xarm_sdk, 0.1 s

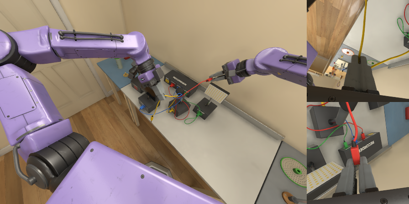R 640 -102 330, 30 57 -77, 40 66 64, 11. L 389 99 363, -23 -60 -77, 97 -17 -16, 3. Base. Camera 117 28 710, 54 22 -81, 38 -92 0
right.set_servo_cartesian([639.6, -101.6, 330.4, 140.4, -1.9, 150.2])
right.set_gripper_position(98)
left.set_servo_cartesian([388.9, 98.7, 363.1, -168.4, 38.6, 87.2])
left.set_gripper_position(27)
base.move(0.0, 0.0, 0.0)

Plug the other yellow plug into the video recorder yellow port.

right.set_servo_cartesian([639.7, -101.6, 330.4, 140.4, -1.9, 150.2])
right.set_gripper_position(4)
left.set_servo_cartesian([385.9, 85.5, 361.9, -168.4, 38.8, 87.4])
left.set_gripper_position(0)
base.move(-0.1, 0.0, 0.0)
